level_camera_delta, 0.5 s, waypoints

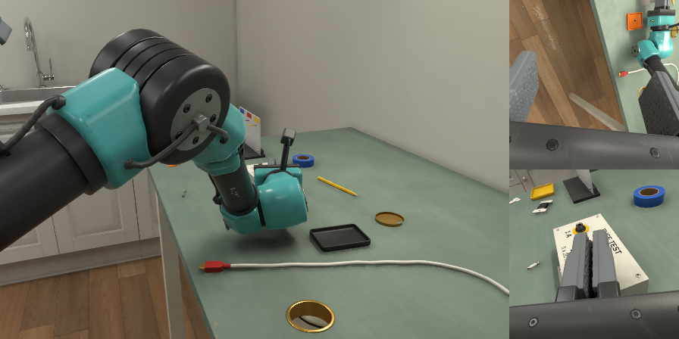R 40 321 881, -5 0 100, 100 0 5, 4. L -437 46 693, 49 74 46, 87 -47 -17, 94. Camera 394, 0 35 94, 100 1 0

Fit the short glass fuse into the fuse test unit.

R500504500500500500512 L500500500
